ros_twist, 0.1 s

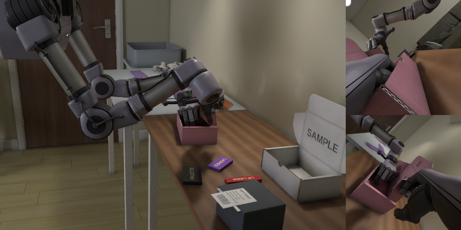R 569 -134 123, 28 34 -90, 12 92 38, 35, tips 15 21 124, 23 70 125, 5 73 125, -11 40 66, -27 38 60. L 526 9 14, 16 -52 -84, 2 85 -53, 0, tips 15 -48 121, 21 -54 127, 5 -50 126, -11 -41 62, -27 -39 56. Base. Camera 323 -1243 508, 10 94 -32, 99 -10 3

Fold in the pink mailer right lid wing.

right_twist: {linear: {x: -0.009, y: 0.083, z: -0.003}, angular: {x: 0.28, y: -0.43, z: -0.38}}
right_gripper: {position: 0.037}
right_thumb: {thumb_x: 0.000, thumb_y: 0.000, thumb_z: 0.000}
right_index: {index_x: 0.000, index_y: 0.000, index_z: 0.000}
right_middle: {middle_x: 0.000, middle_y: 0.000, middle_z: 0.000}
right_ring: {ring_x: 0.000, ring_y: 0.000, ring_z: 0.000}
right_little: {little_x: 0.000, little_y: 0.000, little_z: 0.000}
left_twist: {linear: {x: 0.000, y: 0.000, z: 0.000}, angular: {x: 0.00, y: 0.00, z: 0.00}}
left_gripper: {position: 0.000}
left_thumb: {thumb_x: 0.000, thumb_y: 0.000, thumb_z: 0.000}
left_index: {index_x: 0.000, index_y: 0.000, index_z: 0.000}
left_middle: {middle_x: 0.000, middle_y: 0.000, middle_z: 0.000}
left_ring: {ring_x: 0.000, ring_y: 0.000, ring_z: 0.000}
left_little: {little_x: 0.000, little_y: 0.000, little_z: 0.000}
cmd_vel: {linear: {x: 0.000, y: 0.000}, angular: {z: 0.00}}
